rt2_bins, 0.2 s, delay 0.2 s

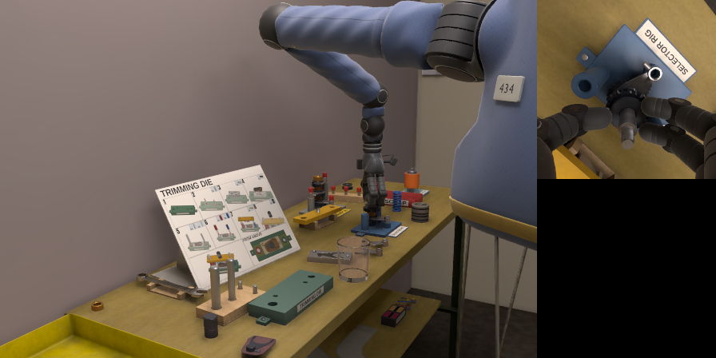R -145 -882 82, 0 0 -100, 30 96 0, 29, tips 0 -27 159, 15 25 161, -15 25 160. Base. Camera 872 623 573, -39 -90 -22, -92 40 -3

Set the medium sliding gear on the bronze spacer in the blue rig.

0 128 128 127 128 128 128 231 128 125 130 128 130 129 128 130 128 128 128 128
